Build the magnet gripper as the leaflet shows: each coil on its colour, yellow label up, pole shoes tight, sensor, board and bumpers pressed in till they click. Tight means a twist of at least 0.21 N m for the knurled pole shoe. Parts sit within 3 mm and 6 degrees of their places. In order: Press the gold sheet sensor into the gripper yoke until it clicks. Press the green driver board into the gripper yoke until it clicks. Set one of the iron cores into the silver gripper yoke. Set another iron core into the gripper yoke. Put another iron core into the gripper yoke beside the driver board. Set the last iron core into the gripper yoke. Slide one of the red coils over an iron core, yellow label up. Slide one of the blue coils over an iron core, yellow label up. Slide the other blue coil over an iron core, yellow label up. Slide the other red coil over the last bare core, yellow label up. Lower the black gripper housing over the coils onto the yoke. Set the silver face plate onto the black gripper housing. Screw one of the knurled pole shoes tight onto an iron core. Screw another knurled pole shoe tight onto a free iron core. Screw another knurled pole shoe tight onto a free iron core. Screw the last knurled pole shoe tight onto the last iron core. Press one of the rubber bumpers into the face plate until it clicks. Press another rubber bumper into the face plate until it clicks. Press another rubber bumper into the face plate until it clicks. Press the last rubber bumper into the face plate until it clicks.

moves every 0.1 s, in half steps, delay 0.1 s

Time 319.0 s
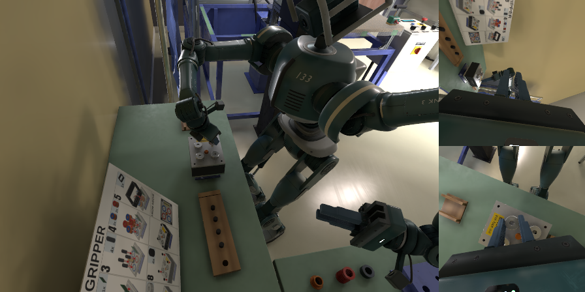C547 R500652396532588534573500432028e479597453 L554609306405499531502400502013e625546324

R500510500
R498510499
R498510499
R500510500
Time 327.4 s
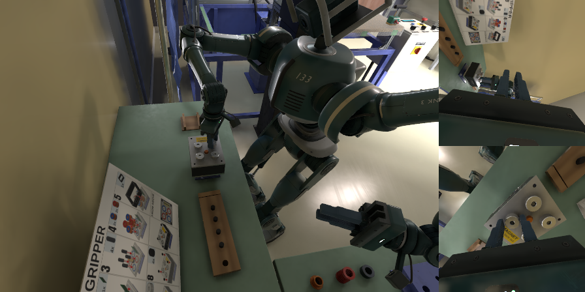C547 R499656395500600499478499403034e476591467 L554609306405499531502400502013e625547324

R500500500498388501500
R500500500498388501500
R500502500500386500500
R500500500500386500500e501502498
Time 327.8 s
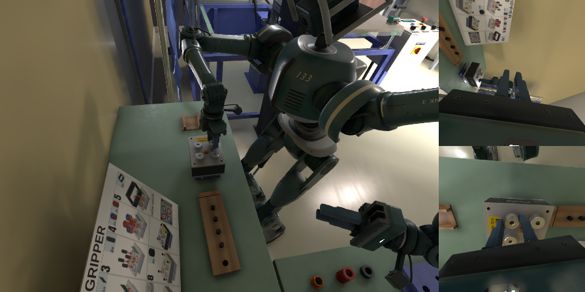C547 R499656395500600499555499417034e476592467 L554609306405499531502400502013e625546324

R500500500498388499500
R500500500498388501500
R499500502499402502466
R500500500500476500500
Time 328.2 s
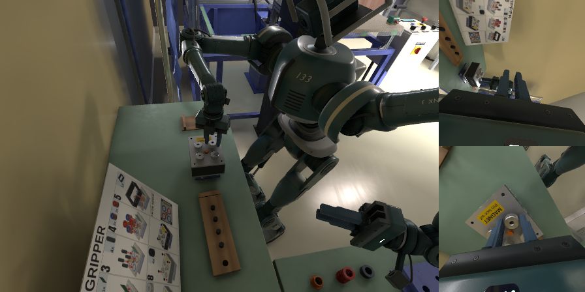C547 R499656395500600500598500482034e476594467 L554609306405499531502400502013e625546324

R501500498501560498500
R502500499501606498500e500492500
R501500498502614501500
R500500500502614501500
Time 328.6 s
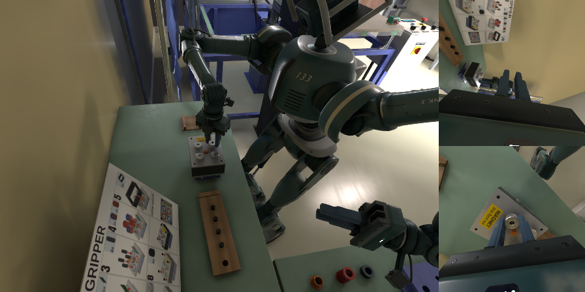C547 R499656395500600500583500445028e476593467 L554609306405499531502400502013e625546324

R500500500501614498500
R500500500501614498500e502490501
R500500500502614501500
R500500500502614501500
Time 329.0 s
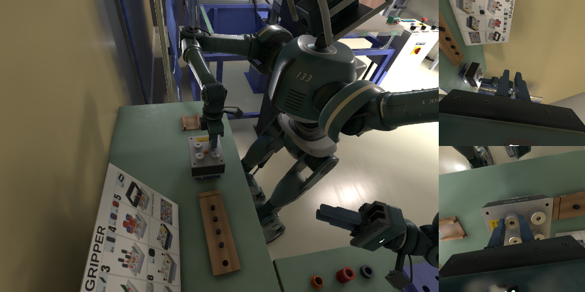C547 R499656395500600499507499400028e476591467 L554609306405499531502400502013e625546324

R500500500502614499500
R500500500502614499500
R499500502502614499500
R499500502502614499500e503486497
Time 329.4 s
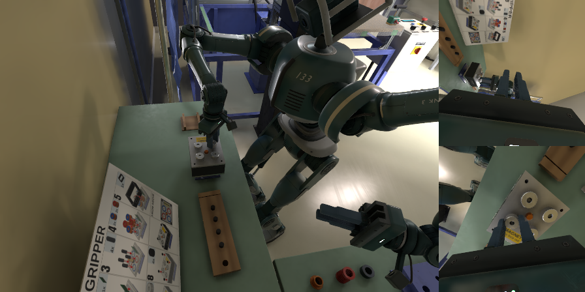C547 R499656395500600499440499420028e476590467 L554609306405499531502400502013e625546324

R499500502502614499500
R501500502502616499500
R501500502502614499500
R501500502502614499500
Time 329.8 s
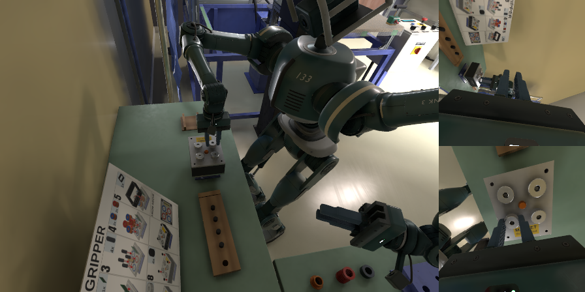C547 R499656395499600499400499500028e476588467 L554609306405499531502400501013e625546324

R501500502502614499500
R501500502503614497500e504486495
R503500503503614497500
R503500503502614499500
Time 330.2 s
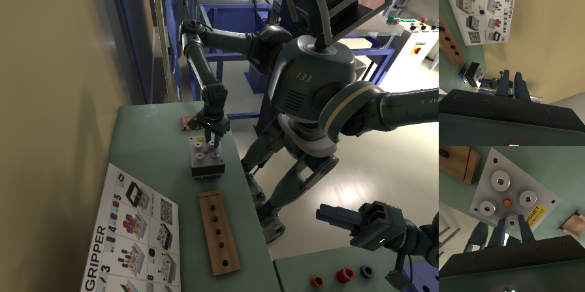C547 R499657395499600500431500572028e477585466 L554609306405499531502400502013e625546324

R504500501502614499500
R504500501502614499500
R504500501502614499500
R504500501502614499500
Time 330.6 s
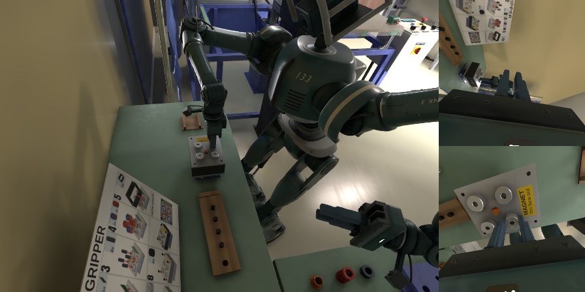C547 R499657395499600500495500600028e477584466 L554609306405499531502400502013e625546324

R504500501502616499500e506480495
R504500499501614496500
R504500499501606496500
R504500499501568498500
